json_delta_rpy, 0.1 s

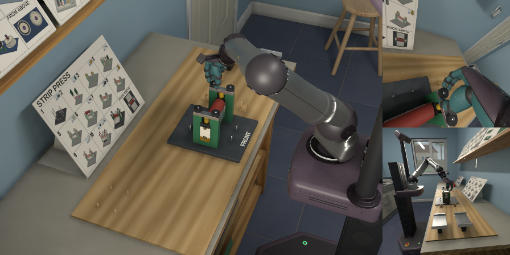R 489 -165 175, 0 0 -100, 70 -71 0, 25, tips 14 26 124, 23 67 125, 6 66 125, -10 42 56, -22 42 51. Base. Camera 15 1202 1237, 28 -70 -66, -93 -38 0

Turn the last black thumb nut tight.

{"arm": {"grip": 0.39, "index": {"index_x": -0.1, "index_y": -2.6, "index_z": -0.1}, "little": {"little_x": 0.0, "little_y": 1.0, "little_z": -1.0}}}
